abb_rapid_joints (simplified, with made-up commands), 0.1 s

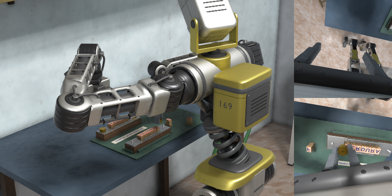R joints 72 39 -86 111 -106 88 -130, 390 -125 89, 0 0 -100, -37 93 0, 24. L joints 109 81 -87 134 -73 103 -125, 287 295 272, 0 0 -100, 0 -100 0, 110. Torso joints 415. Base. Camera -811 1214 895, 64 -68 -37, -74 -68 -3
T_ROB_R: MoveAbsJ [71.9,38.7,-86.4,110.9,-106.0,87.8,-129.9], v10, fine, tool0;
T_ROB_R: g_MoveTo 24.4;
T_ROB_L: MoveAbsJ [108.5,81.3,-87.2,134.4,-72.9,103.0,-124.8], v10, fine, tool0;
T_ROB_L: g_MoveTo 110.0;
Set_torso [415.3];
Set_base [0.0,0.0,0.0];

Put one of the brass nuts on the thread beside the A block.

T_ROB_R: MoveAbsJ [73.2,28.2,-87.9,105.5,-105.9,88.4,-139.1], v500, fine, tool0;
T_ROB_R: g_MoveTo 0.0;
T_ROB_L: MoveAbsJ [108.5,81.3,-87.2,134.4,-72.9,102.9,-124.9], v10, fine, tool0;
